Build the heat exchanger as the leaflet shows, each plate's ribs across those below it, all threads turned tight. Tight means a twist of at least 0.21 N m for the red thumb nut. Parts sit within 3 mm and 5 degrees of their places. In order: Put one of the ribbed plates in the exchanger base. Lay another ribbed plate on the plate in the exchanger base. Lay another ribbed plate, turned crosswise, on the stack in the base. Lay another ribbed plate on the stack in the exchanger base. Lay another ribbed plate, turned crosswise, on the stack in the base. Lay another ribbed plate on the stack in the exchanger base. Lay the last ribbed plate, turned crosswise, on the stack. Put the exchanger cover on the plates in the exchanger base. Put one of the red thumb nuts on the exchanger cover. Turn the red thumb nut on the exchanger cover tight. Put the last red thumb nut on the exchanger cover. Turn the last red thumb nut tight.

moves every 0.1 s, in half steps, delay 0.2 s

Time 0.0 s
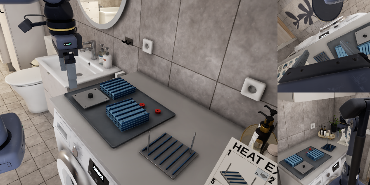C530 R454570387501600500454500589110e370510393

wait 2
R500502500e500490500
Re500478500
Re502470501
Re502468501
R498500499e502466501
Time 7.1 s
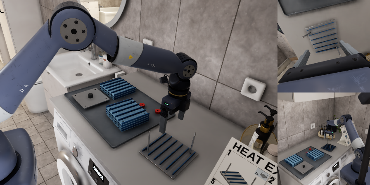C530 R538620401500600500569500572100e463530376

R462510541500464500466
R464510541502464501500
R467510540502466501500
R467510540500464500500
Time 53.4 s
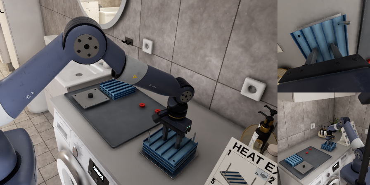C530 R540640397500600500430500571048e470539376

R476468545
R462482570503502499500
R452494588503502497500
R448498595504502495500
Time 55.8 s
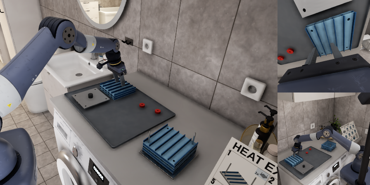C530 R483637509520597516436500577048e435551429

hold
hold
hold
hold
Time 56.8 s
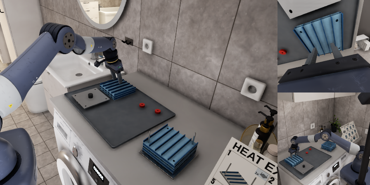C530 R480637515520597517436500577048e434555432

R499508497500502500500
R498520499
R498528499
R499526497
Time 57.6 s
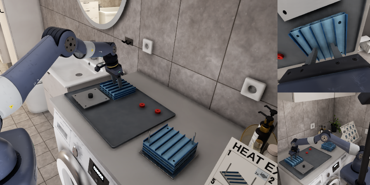C530 R480644515520597516437500578048e434559433

hold
hold
R501498498500500500460
R501498498500500500460
R499498497500500500460
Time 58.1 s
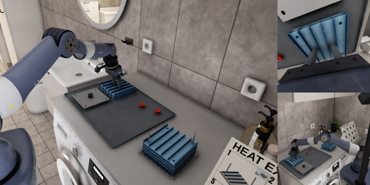C530 R480645515520597516437500578048e434560433

hold
hold
hold
R501498498500500500460
hold
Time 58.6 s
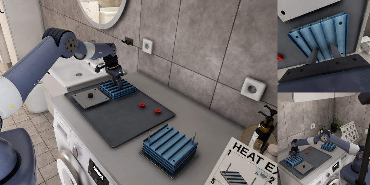C530 R480645515520597516437500578040e434560433

R499494496
R500482494
R503466490
R514458469502502501500
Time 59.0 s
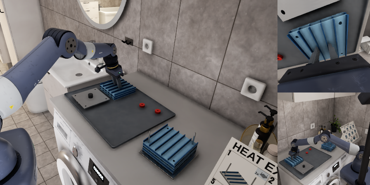C530 R480645515520597516437500578032e435560433

R526458443500506500500
R539462422500518500500
R544470411500528500500
R546476407500532500500
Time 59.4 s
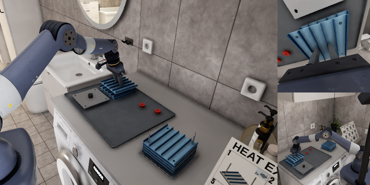C530 R482639511520597516438500578032e435551429

R546478407498534499500
R543478409498536499500
R542478411500538500500
R545478409500538500500
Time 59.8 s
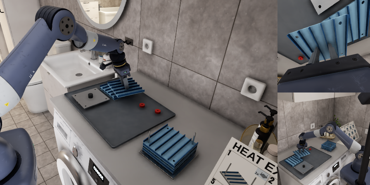C530 R493632489523597511458500591032e439539419

R545478409500536500500
R543480409498536499500
R544478407498536499500
R543478409500536500500
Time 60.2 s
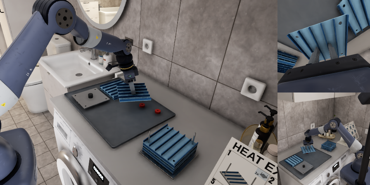C530 R503628470525597504485499599032e442531410

R542480411500536500500
R543480409500538500500
R542480411498536499500
R542478412498536499500
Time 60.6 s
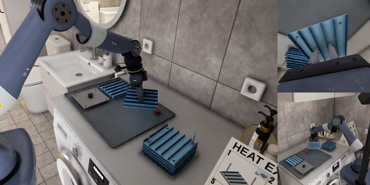C530 R513624451525597497513500599032e445527401

R543480409500538500500
R543486409501536498500
R543488409499536497500
R543492409498536499500
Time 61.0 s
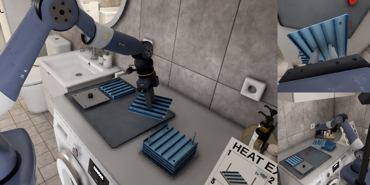C530 R523620431523597490540500591032e449525393

R542498411500534500500
R541504410500530500500
R538506418500522500500
R530506436
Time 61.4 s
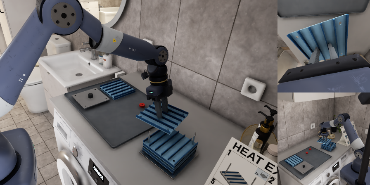C530 R533619411520597484564500577032e455525385

R519502458498504499500
R506500481
R500498494
hold
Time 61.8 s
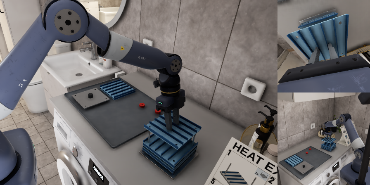C530 R540621398518597482571500570032e459527380

hold
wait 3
R496500499
hold
R498498499
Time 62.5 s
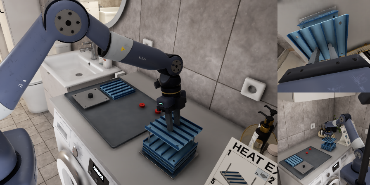C530 R540621397518597481571501570032e459527380

hold
hold
R500504500
R500510500503500499500
R500512500
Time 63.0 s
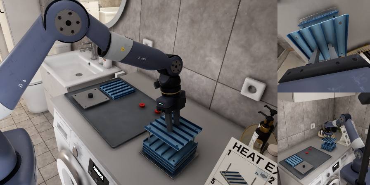C530 R540621397518597481571501570032e459527380

R499510497
R498512499
R498510499
R498506499
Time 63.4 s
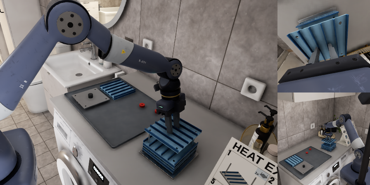C530 R540624397518597482571500570032e460528380

hold
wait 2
R497498497
R495500494
hold
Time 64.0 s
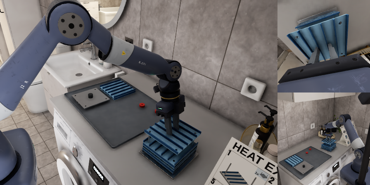C530 R540626397518597482571500570032e461529380

R499500497
R498506499
R498514499
R498518499
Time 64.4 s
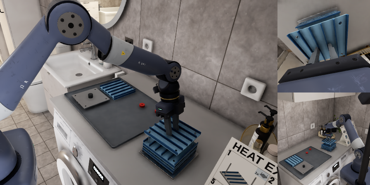C530 R540626397518597482571499570032e461529380

R498516499
R498510499
hold
hold
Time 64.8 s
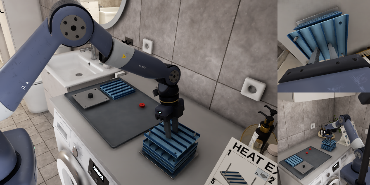C530 R540629397518597482571500570032e462530381

R499512497
R499526497
R498528499
R498518499
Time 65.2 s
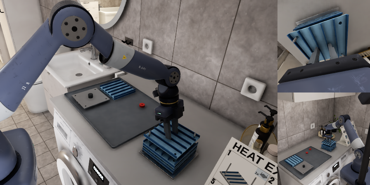C530 R540631397518597482571499570032e462531381

R498508499
R499502497
hold
hold
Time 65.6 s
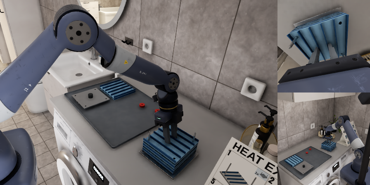C530 R540636397518597482571500570032e464533381

R499500497499500497516
hold
hold
hold
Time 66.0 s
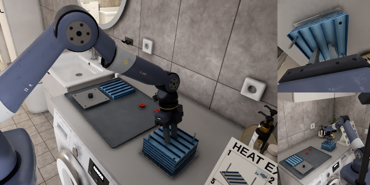C530 R540636397518597482571500570036e464533381

R498488499
R498472499
R493464510
R482466530500498500500
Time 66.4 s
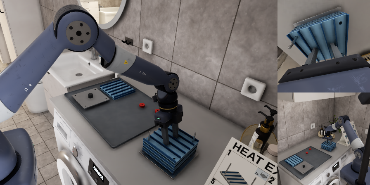C530 R540636397518597481571500570048e464533381

R471478554500492500500
R460490575500484500500
R453500590500474500500
R454506588500468500500
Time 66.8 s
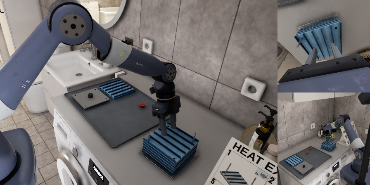C530 R537629404519596482570500572048e460529384

R454508588502464501500
R454508586501462503500
R456506587500462500500
R456508589500462500500
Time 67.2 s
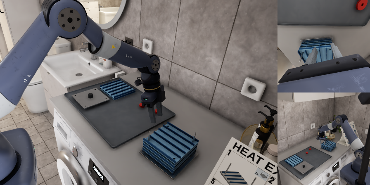C530 R526630424523596487551500586048e454528392

R453508590502462501500
R454508588502462501500
R454508586502464501500
R454508586500464500500
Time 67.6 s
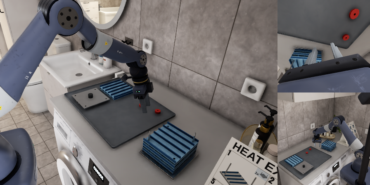C530 R517632444525597494524500597048e449529400

R454508586500462500500
R454508586502462501500
R454508586502464501500
R454508588502464501500
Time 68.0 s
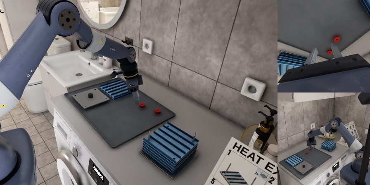C530 R507635463526597500496501600048e445533409

R454508586502464501500
R454508586500462500500
R454508586500462500500
R454506588502462501500
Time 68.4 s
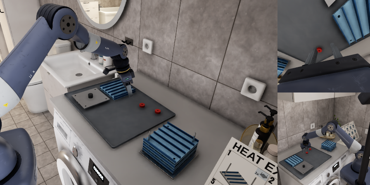C530 R496637483524597508469500595048e441539417

R452506588502466501500
R452508586502474501500
R461506572503482499500
R474504551
